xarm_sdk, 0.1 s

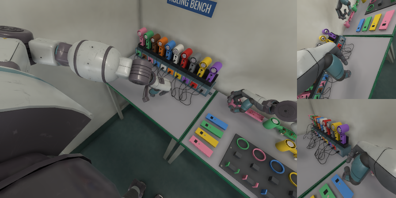R 665 -129 137, -18 47 -87, 93 36 0, 5, tips 24 40 133, 27 76 135, 8 54 93. L 494 232 168, 12 27 -96, -76 64 9, 12, tips 21 -36 153, 23 -81 155, 9 -55 93. Base. Camera 107 39 744, 48 31 -82, 54 -84 0
right.set_servo_cartesian([665.1, -128.8, 137.1, 179.9, -29.9, 111.2])
right.set_gripper_position(38)
right.move_thumb(23.9, 39.6, 133.0)
right.move_index(26.7, 76.5, 135.5)
right.move_middle(8.1, 54.0, 93.1)
left.set_servo_cartesian([494.0, 231.7, 167.6, 174.7, 16.3, -131.6])
left.set_gripper_position(83)
left.move_thumb(21.3, -35.7, 152.6)
left.move_index(23.2, -80.7, 154.7)
left.move_middle(8.9, -54.7, 92.8)
base.move(0.0, 0.0, 0.0)

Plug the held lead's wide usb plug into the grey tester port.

right.set_servo_cartesian([664.6, -129.0, 136.1, 180.0, -29.8, 111.1])
right.set_gripper_position(40)
right.move_thumb(23.8, 39.5, 133.0)
right.move_index(26.7, 76.4, 135.5)
right.move_middle(8.1, 54.0, 93.3)
left.set_servo_cartesian([473.0, 265.2, 165.9, 180.5, 4.1, -116.0])
left.set_gripper_position(84)
left.move_thumb(21.7, -34.9, 153.2)
left.move_index(23.3, -81.1, 154.5)
left.move_middle(8.9, -54.0, 92.2)
